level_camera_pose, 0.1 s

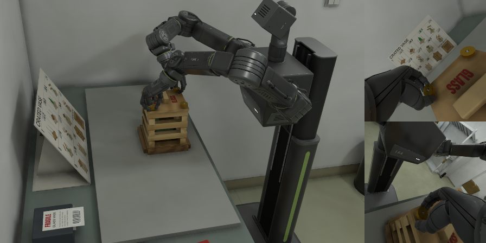R 14 735 1422, 0 100 -1, 73 -1 -68, 32, tips 12 17 105, 20 61 105, 6 62 106, -8 33 55, -18 32 50. L -73 736 1271, 0 100 0, 99 0 16, 18, tips 15 -23 104, 20 -57 105, 5 -52 104, -9 -36 47, -18 -35 43. Base. Camera 1788, 3 53 85, 100 -5 0
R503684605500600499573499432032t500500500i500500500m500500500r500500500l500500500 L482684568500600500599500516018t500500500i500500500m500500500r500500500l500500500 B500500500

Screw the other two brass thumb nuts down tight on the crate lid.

Ri500501500m500501500r500500499l500500499 L482684568500600500600500510003t494475490i498514496m501504498
